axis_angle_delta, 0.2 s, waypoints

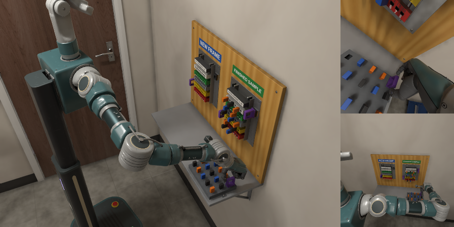R 406 -596 966, -8 2 -100, 97 -24 -9, 29, tips 15 16 125, 15 77 125, 6 44 75, -10 40 66, -22 39 60. Base. Camera -281 -1131 1974, 46 64 -62, 80 -60 -3

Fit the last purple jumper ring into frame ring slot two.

position: 0.0 0.0 -0.5; rotation: 0.20 -0.47 -0.86 0.3; gripper: 3.0; thumb: 0.0 0.0 0.0; index: 0.0 0.0 0.0; middle: 0.0 0.0 -0.1; ring: 0.0 0.0 0.0; little: 0.0 0.0 0.0
base: 0.1 0.0 0.0
